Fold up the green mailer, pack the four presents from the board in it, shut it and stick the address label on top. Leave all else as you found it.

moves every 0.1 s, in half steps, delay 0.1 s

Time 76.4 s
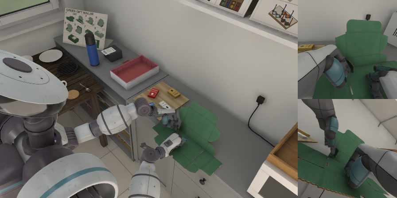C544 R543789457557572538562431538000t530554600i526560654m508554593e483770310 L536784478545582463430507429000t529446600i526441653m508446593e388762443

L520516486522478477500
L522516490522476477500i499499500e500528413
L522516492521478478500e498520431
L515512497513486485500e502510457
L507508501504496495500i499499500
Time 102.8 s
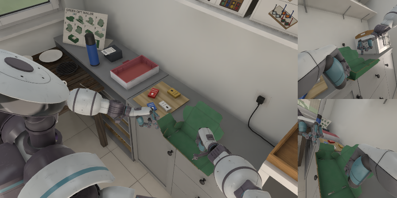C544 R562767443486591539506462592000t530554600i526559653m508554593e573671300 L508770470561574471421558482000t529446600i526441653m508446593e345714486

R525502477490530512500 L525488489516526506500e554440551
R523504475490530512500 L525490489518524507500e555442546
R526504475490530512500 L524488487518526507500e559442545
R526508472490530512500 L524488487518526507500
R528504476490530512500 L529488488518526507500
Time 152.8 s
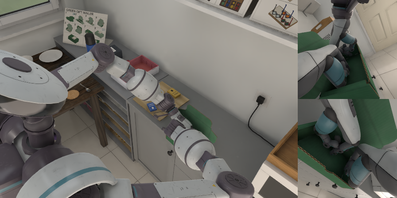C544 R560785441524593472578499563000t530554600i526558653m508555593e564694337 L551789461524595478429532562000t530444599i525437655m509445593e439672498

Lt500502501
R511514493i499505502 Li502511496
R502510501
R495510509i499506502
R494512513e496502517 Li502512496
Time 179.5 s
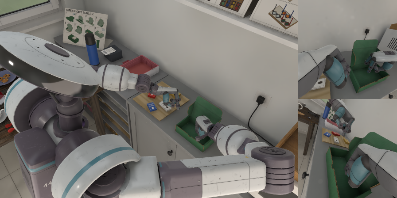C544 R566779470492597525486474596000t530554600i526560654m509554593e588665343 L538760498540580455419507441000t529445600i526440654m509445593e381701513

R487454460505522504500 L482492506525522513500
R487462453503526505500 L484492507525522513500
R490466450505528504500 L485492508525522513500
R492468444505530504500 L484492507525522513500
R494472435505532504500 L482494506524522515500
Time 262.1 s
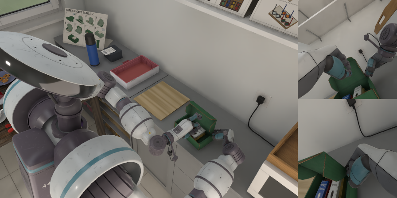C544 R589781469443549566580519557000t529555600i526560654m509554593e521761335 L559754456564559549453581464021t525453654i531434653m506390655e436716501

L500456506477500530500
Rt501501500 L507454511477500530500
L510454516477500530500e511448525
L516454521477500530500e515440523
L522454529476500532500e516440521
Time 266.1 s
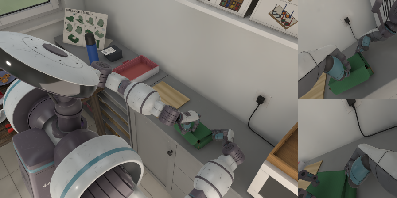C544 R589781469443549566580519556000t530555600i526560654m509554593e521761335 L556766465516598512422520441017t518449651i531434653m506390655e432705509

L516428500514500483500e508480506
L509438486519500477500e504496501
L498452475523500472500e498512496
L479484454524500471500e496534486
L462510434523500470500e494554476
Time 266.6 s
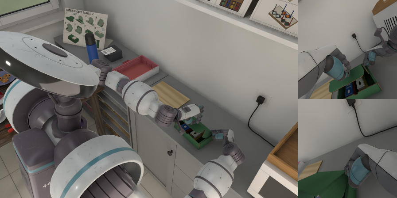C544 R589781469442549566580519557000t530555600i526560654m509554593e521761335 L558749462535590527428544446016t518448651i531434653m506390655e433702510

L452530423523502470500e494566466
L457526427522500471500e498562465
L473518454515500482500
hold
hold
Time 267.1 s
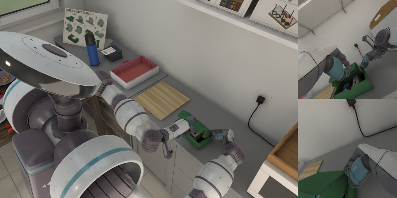C544 R589781469443549566580519557000t530555600i526560654m509554593e521761335 L550753447553574540441567455017t518448651i531434653m506390655e432715503

L500502500
hold
hold
hold
L498500499
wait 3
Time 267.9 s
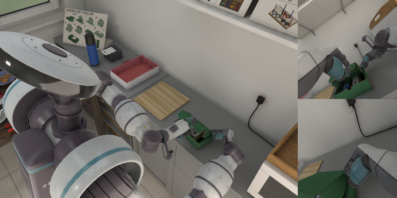C544 R589781469443549566580519556000t530555600i526560654m509554593e521761335 L549753447553574540440567455017t518448651i531434653m506390655e432716502

Lt504506503i499497501
Lt506506503
Lt506505502
hold
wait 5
L516510519506502492500
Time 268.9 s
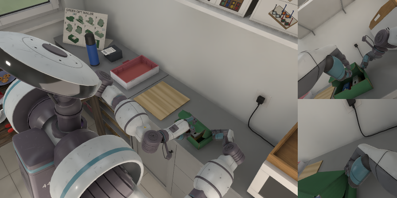C544 R589781469443549566580519556000t530555600i526560654m509554593e521761335 L549753447553574540440567455024t525455653i530431654m506390655e432716502

L531522534510502485500e497500500
L527532530511502483500e500508494
L516532516513502482500e502518488
L506532505517500477500e501528483
L502530501520500473500i500499501e504532477
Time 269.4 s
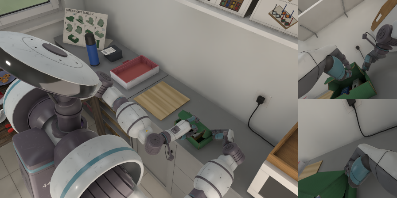C544 R589781470443549566580519556000t530555600i526560654m509554593e521761335 L555758453562564546448577462024t525455653i530431654m506390655e432718501

L502530501522500471500i500498501e506532474
L503532503522500471500i501498501e510530472
L508532506518500476500e513526475
L515530510513500485500i501500500
L515520510500500503500i500502499
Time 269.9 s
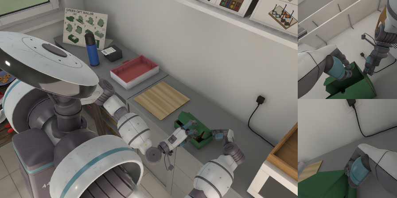C544 R589781469443549566580519556000t530555600i526560654m509554593e521761335 L556764454575538555470593477025t525455653i530429655m506390655e434725495

L511504509487500518500i499503499
L508494506480500527500i498503499e492478522
Ri500498499 L505498504477498530500e493476523
L502498501477498530500i499499500
L502498501480500527500i500495501
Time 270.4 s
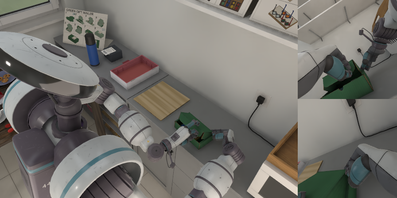C544 R589781469443549566580519556000t530555600i526561654m509554593e521761335 L558767455568553550457585469023t525455653i529433654m506390655e433723497

L499500502487500518500i501492502
L499500502494500508500i503489503
Li504491503
Li503494502
Li502498501m500502499
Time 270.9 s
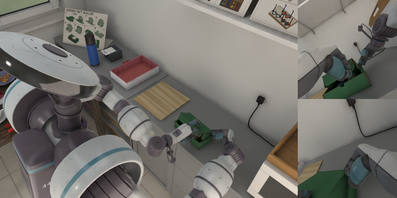C544 R589781469443549566580519556000t530554600i526561654m509554593e521761335 L558767455560567544446574460026t525455653i531428655m506389655e432720500

Li499501501m500504499
Li497503500m500505499
Li497504499
Li497502499
Li498499500m499500501
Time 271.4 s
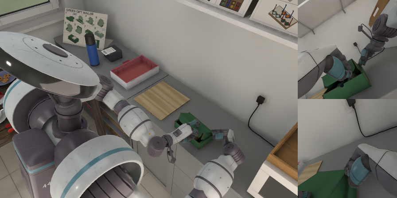C544 R589781469443549566580519556000t530554600i526560654m509554593e521761335 L558767455560567544446574460022t525455653i529433654m506392654e432721499

Li499494501m499497501
L502502501i501490501m500495501
L498512499494500508500i504490502m501498500e503494503
L497522497489500517500i504488503e505490504
L497522497485500521500i504492503e503490505
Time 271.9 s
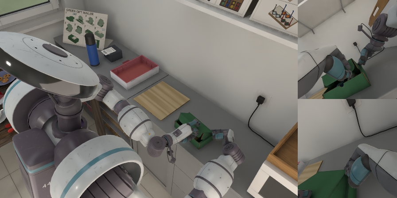C544 R589781469443549566580519556000t530554600i526560654m509554593e521761335 L557768455559569543444572459025t525455653i529429654m506388655e432720500

Ri500499499 L497520495483500523500i503497502m500503499e502490507
L498512496489500517500i501502501m500505500
Li498505500m499507500
Li497504499m499507500
Li497501499m500505500
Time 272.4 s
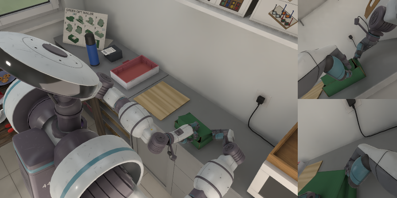C544 R589781469443549566580519556000t530554600i526560654m509554593e521761335 L556773453548580536435559453023t525455653i532432655m506391654e432718501

Li497498500m501502501
Rt500501500 Li499497500m502498501
L499502502496500505500i501495501m502495501
Ri500500499 L496500505488500514500i503493501m502493500
L494496508482500521500i504493502m501494500
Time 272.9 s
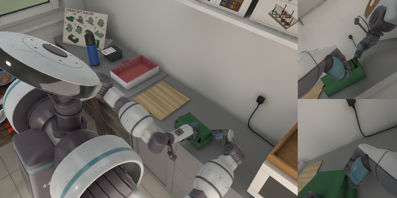C544 R589781469443549566580519556000t530554600i526560654m509554593e521761335 L556773453547581535434558452023t525455653i529432654m507390655e432718501

L494496508481500526500i504493502m499497499e501470517
Ri500501500 L494496508480500527500i502497502m497502499e507468516
L496498507478498529500i499501501m495509499e511470515
Ri500502500 L496502505478498529500i497503500m495515499e511474512
L493502505478500529500i496506499m497516499
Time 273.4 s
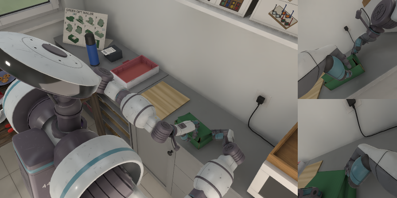C544 R589781469443549566580519556000t530554600i526560654m509554593e521761335 L554772454527594520424534445029t525455653i532428656m505383654e433711505

L492496506480500527500i497504498m501514499
Ri500501500 L491494508480500527500i500501499m504507501
L491498508480500527500i501498500m506499503e511472512
L491500511480498527500m507490502e509472511
L491504511482498524500m507483501e506480508
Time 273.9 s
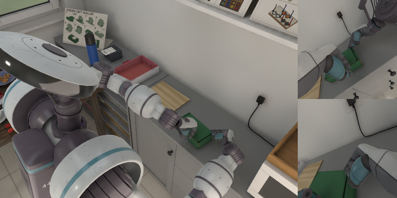C544 R588781469443549566580519556000t530554600i526560654m509554593e521761335 L550773455503600503419504441019t525455653i529432654m506400654e435705508

L494504508488500514500m503483500
Lm497483499
Lm492485499
L502504501m492492499
R507498501498500499500 L502498501t497515500i500484500m498535501
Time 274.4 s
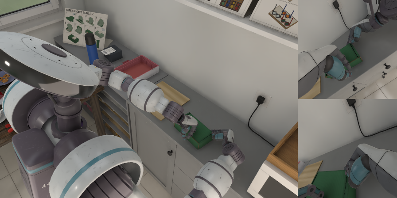C544 R588781469443549566580519556000t530554600i526560654m509554593e521761335 L548773456492600494420490441029t525455653i530431655m508380654e436702509

R520492501492500494500 L502474501t497518500i500482500m500539500
R531484497485500490500 L499450502i500484500m501533498
R532478487478498486500 L495440506501500498500m501508498e493470515
R525480477472496484500 L487448510502500494500m501498500e483472517
R522476471469496484500 L480452517504498493500m500495501
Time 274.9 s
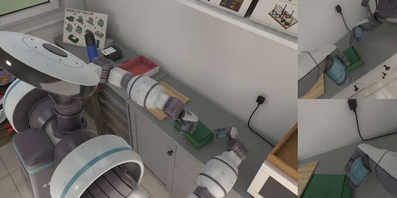C544 R594779468446559560581519555000t530554600i526560654m509554593e527758336 L548764457492600495420491441037t522472653i530412655m505416653e435698511

R514470470470496483500 L469460524505498488500
R503464466476496479500 L459468536507500482500
R487462460479498475500 L448476543510500479500
R471458454483498470500 L443478546511498478500e405488519
R462456452489496470500 L444478547511498478500e402484517
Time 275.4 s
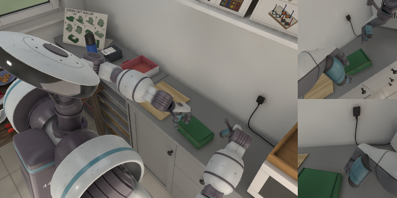C544 R597772458458580542584516552000t530554600i526560654m509554593e535754329 L540754465506600500420505440041t522473653i530412655m506412654e420694516

R460458448493492474500 L446480549509498476500e399486512
R460460445498486477500 L446482549509498476500e397488505
R461460441503478481500 L444482547511498478500e396486499
R461456438509472484500 L446478549512498476500e397482495
R462456437510470488500 L444482547512498476500e399482493
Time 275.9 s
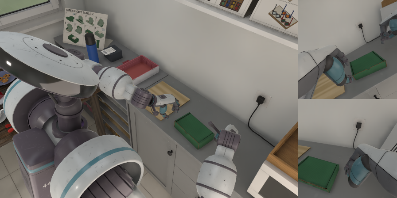C544 R588760444476590536580498559000t530554600i526560654m509554593e533754311 L526748478527596510425527440041t522473653i530412655m506412654e393690518

R462458434511468491500 L444484547511498478500
R463456435512468489500 L446482549509498476500
R468458445511472491500 L453482544510500479500
R480478468505484497500 L472494524505500488500
R495494490503494500500 L491500508
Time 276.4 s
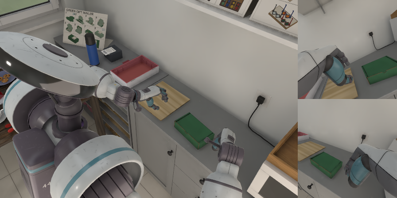C544 R578749427478590538561482577000t530554600i526560654m509554593e534748288 L513742491546587519433548443041t522473653i530412655m506412654e368685515

hold
hold
hold
hold
R498498499
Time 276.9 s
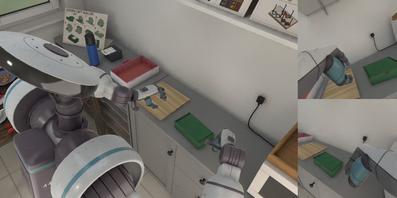C544 R577748426477589538559481579000t530554600i526560654m509554593e534747286 L512742492547586520434549443041t522473653i530412655m506412654e366684515

hold
R500500500
hold
hold
L500500500
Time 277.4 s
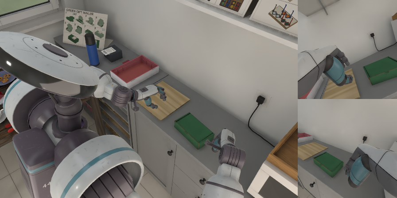C544 R577748426477589539559481579000t530554600i526560654m509554593e534747286 L512742492547586520434549443041t522473653i530412655m506412654e366684515

E511498
E536494
E570488
E603482
E626477
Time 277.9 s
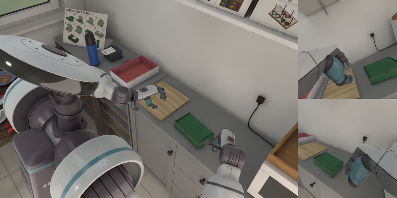C544 R577748426477589539559481579000t530554600i526560654m509554593e534747286 L512742492547586520434549443041t522473653i530412655m506412654e366684515

E637475
E632476
E612480
E579486
hold
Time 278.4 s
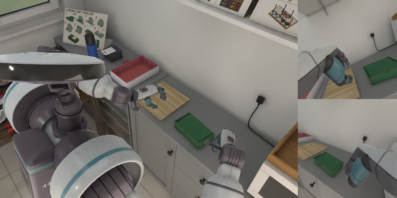C544 R577748426477589539559481579000t530554600i526560654m509554593e534747286 L512742492547586520434549443041t522473653i530412655m506412654e366684515

hold
hold
hold
hold
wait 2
L484498521502496498500
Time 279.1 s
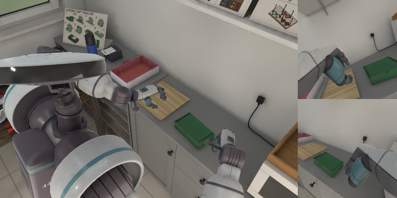C544 R577748426477589539559481579000t530554600i526560654m509554593e534747286 L512742492547586520434549443041t522473653i530412655m506412654e366684515

L467496540504492498500
L456494549504490500500e458470493
L456494549504490500500e460468493
L460494549506490498500e461472491
L460494547506490498500
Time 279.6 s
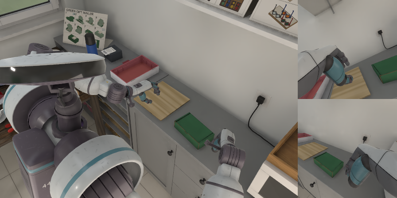C544 R577747426477589539559481579000t530554600i526560654m509554593e534747286 L502740503546585526439552440041t522473653i530412655m506412654e357679513

L460494547504490500500
L458496547504490500500
L458494547504490500500
L458494549504490500500
L460494549506490498500
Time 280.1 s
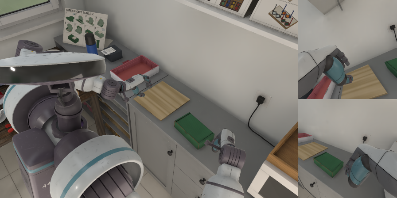C544 R577748426477589539559481579000t530554600i526560654m509554593e534747286 L492739516544583533444554437041t522473653i530412655m506412654e347672510

L460494547506492498500
L458494547504492500500
L458494549504490500500
L458496549504490498500
L460494549504490498500
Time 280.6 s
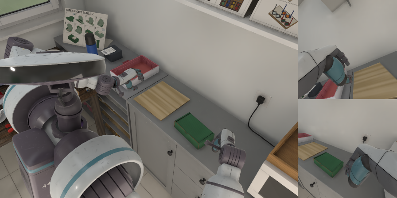C544 R577748426477589539559481579000t530554600i526560654m509554593e534747286 L480737529541581541450558435041t522473653i530412655m506412654e339666506

L460494547506490500500
L458494547506490500500
L458496547504490498500
L460494549504490498500
L460494549506490500500
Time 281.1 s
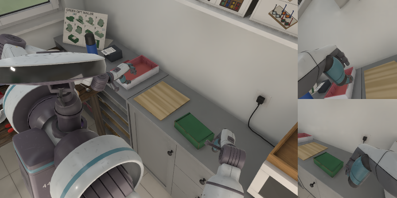C544 R577748426477589539559481579000t530554600i526560654m509554593e534747286 L469735542539579547457561433041t522473653i530412655m506412654e333660502

L460494549504490500500
L460496547504490500500
L460496547504490498500
L460494549506490498500
L464494547504492500500
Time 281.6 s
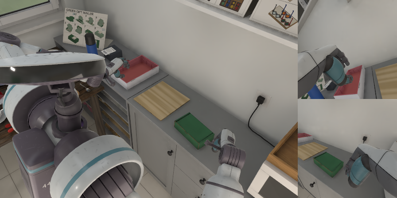C544 R577748426477589539559481579000t530554600i526560654m509554593e534747286 L459734555535577554463564432041t522473653i530412655m506412654e329656500

L480498531
L493498510502498500500
hold
L500500500
hold
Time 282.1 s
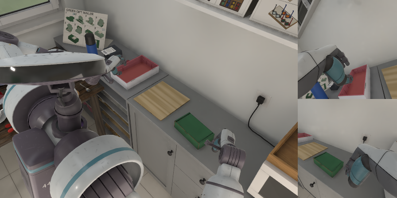C544 R577748426477589539559481579000t530554600i526560654m509554593e534747286 L455733561533576556465565433041t522473653i530412655m506412654e327654499

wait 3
L502500502
hold
L500500500
hold
L491500511500498500500
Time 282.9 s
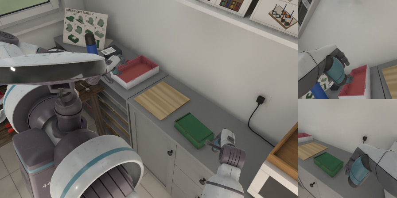C544 R577748426477589539559481579000t530554600i526560654m509554593e534747286 L455733561533576556465565433041t522473653i530412655m506412654e328654499

L477498532502494500500
L466496548504492498500
L462496551504492498500
L462496551504492500500
L466496552504492500500
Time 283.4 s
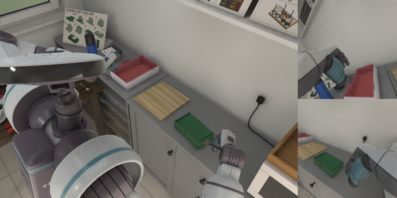C544 R577748426477589539559481579000t530554600i526560654m509554593e534747286 L448733571530574560469567432041t522473653i530412655m506412654e326653498

L466498552504492500500
L466498554504490498500
L466498554504490498500
L466498552504492500500
L466496554504492500500
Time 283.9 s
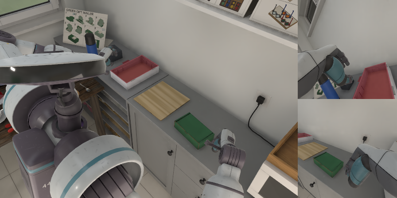C544 R577748426477589539559481579000t530554600i526560654m509554593e534747286 L438732586526572565475569433041t522473653i530412655m506412654e326652497

L466496554504492500500
L466496552504492498500
L466496552504492498500
L468496554504492500500
L468498554504490500500
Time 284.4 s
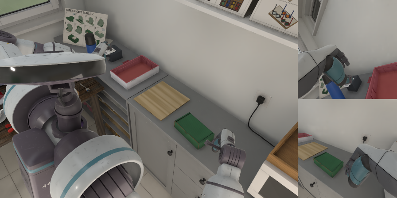C544 R577748426477589539559481579000t530554600i526560654m509554593e534747286 L429731600521570569480572433041t522473653i530412655m506412654e326652498

L466498554504490500500
L466498554506492500500
L466496554506492498500
L466496552504492498500
L466496552504492498500
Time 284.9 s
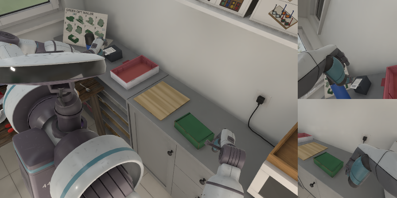C544 R577748426477589539559481579000t530554600i526560654m509554593e534747286 L420730615516567573486574435041t522473653i530412655m506412654e328654499

L468496552504492500500
L468498554504492500500
L466496554504490500500
L466498554504490500500
L468498552504492498500
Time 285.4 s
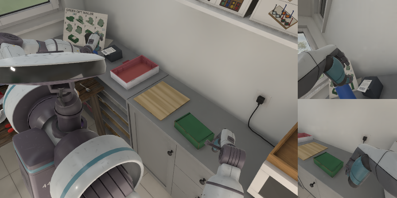C544 R577748426477589539559481579000t530554600i526560654m509554593e534747286 L411729629511564576491576436041t522473653i530412655m506412654e331658501

L475498540504494498500
L486498519
hold
L500498498
hold
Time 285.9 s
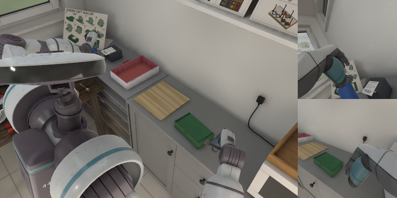C544 R577748426477589539559481579000t530554600i526560654m509554593e534747286 L406729636509563577493578438041t522473653i530412655m506412654e333660503

hold
L505534510
L508564521
L512582525
L510578525
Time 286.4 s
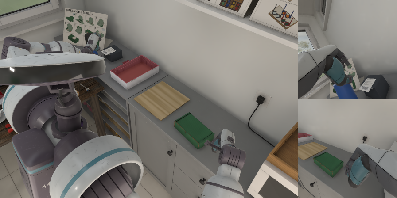C544 R577748426477589539559481579000t530554600i526560654m509554593e534747286 L407738639509563577493578437041t522473653i530412655m506412654e337665504

L510578523
L510576523
L508568523
L506560523
L502552522
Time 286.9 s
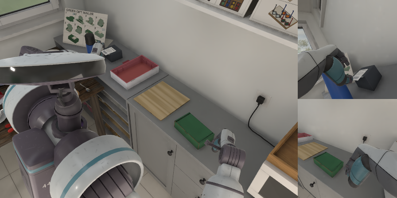C544 R577748426477589538559481579000t530554600i526560654m509554593e534747286 L410757646509563577493578438041t522473653i530412655m506412654e348680508

L502548520e541536509
L500542520
L502538520
L501524514
hold
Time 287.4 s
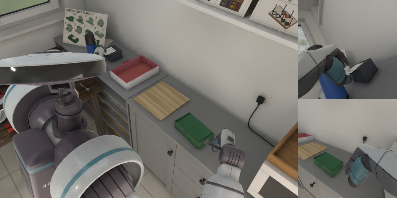C544 R577748426477589539559481579000t530554600i526560654m509554593e534747286 L411769651509563577493578437041t522473653i530412655m506412654e359691510

L498498500
hold
hold
hold
L503508514
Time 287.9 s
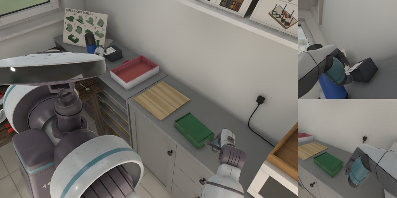C544 R577748426477589539559481579000t530554600i526560654m509554593e534747286 L410769651509563577493578438041t522473653i530412655m506412654e360692510

L504514528
L505516535500498502500
L505512533
L504508528500500500500
L502504524
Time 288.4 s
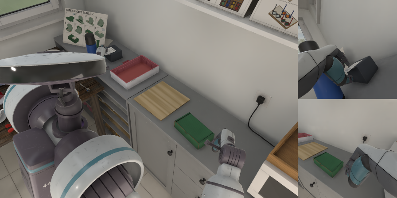C544 R577748426477589538559481579000t530554600i526560654m509554593e534747286 L412772659508563577493578437041t522473653i530412655m506412654e369697511

L501502514
hold
L498498502
hold
Lt500497500i500503500m500502500
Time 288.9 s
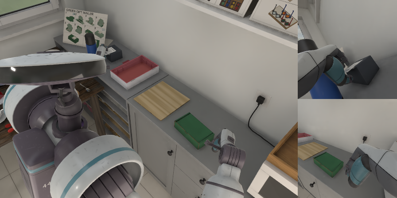C544 R577748426477589539559481579000t530554600i526560654m509554593e534747286 L412773662508563577493578437041t522473653i530412655m506412654e375700512

Lt500494500i500506500m500505500
Li500506500
Lt500495500i500506500m500505500
Lt500496500i500506500m500505500
Lt500496500i500506500m500505500
